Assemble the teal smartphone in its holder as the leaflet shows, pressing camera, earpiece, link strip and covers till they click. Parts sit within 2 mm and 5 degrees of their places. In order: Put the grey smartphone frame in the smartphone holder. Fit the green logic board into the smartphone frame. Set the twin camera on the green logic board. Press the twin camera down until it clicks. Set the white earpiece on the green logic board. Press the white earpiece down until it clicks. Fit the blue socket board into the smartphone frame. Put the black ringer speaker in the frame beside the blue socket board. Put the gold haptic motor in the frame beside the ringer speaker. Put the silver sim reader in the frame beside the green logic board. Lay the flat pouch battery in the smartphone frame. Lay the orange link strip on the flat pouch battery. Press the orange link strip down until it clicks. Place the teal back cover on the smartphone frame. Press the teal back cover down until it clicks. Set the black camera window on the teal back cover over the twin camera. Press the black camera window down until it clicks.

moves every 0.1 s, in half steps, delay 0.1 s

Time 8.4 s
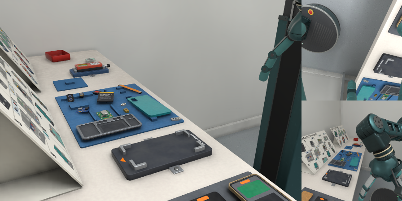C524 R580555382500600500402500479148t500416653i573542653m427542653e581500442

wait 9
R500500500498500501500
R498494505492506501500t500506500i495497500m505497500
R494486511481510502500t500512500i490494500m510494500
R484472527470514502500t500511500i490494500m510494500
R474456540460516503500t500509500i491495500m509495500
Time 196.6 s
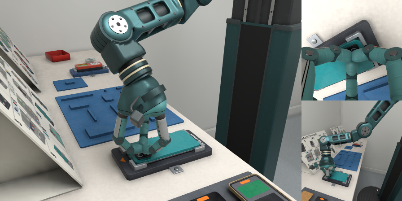C524 R499588370499600500416500555000t500492638i507504638m493504638e527509425

R503514501
R501510502
hold
R501506502t500511492i486492489m512493490
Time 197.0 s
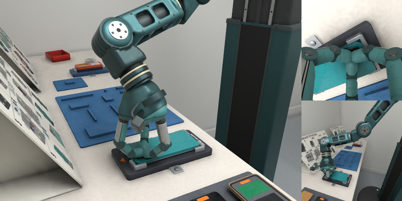C524 R499590371499600499416500555000t500493638i506504638m493504637e527508425

R501508502502498499500t500518485i478487478m520488480
R502512504t500521481i474485471m524486473
R502516505
R505522506
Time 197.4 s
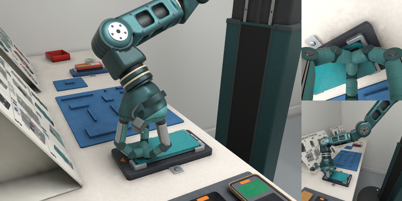C524 R499590371499600500416500554000t500494636i505503636m494504636e527508424

R506528508t500520483i475485473
R507534510m523486475
R508538512
hold
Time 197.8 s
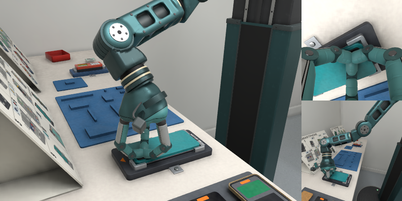C524 R499591371499600498416500554000t500494636i506503636m494504636e526507424

R508536512
R506528508
R502516505
R502504504
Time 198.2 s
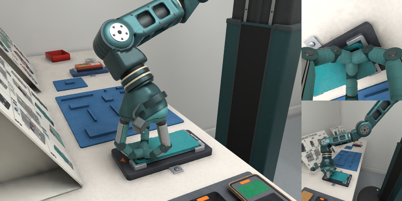C524 R499591371499600499416500554000t500494636i505503636m494504636e526508424

R500494500
R500492500
hold
Rm523486474
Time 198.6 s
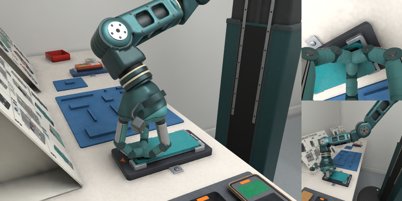C524 R499590371500600500416500554000t500494636i505503637m494504636e527508425

hold
R499498498t500519483i475486473
R499488498t500510490i484491483m514492484
R500472500t500491497i504502495m496502495
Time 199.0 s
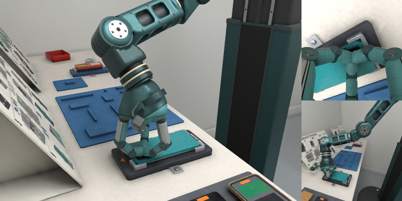C524 R499589370500600500416500554000t500494636i505503637m494504636e527508425

R502450505t500477500i519511500m481511500
R507434510i521512502m480512502
R513426518t500483503
R518428525i509505501
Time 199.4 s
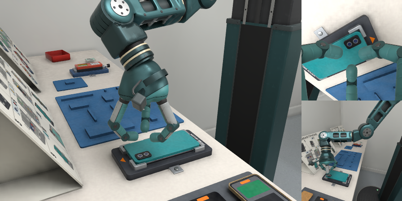C524 R500576372499600500416499554039t500472636i523514637m476514636e531512429

R519430529t500498500i503502500
R519434529
R517448523
R512466517
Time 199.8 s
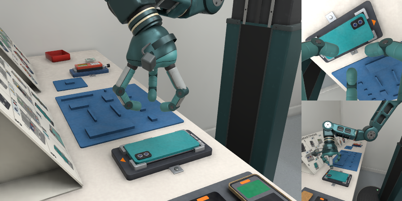C524 R504563378499600500416499554044t500470636i526515637m473515637e535515434

R506484508
hold
R500500500
hold
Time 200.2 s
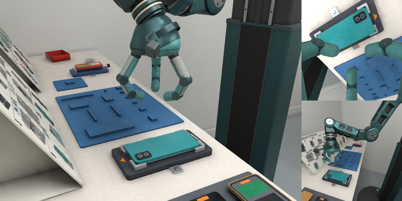C524 R505561379500600500416500554044t500470636i526515637m473515637e536516435

hold
hold
hold
hold
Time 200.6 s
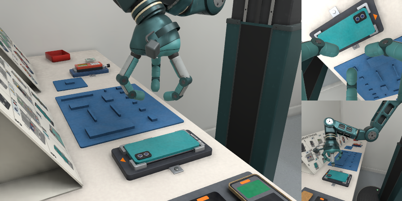C524 R505561379500600500416500554044t500470636i526515637m473515637e536515435

hold
hold
hold
hold
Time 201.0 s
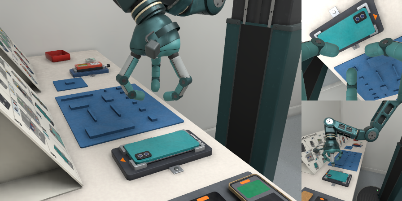C524 R505561379500600500416500554044t500470636i526515637m473515637e536515435

done
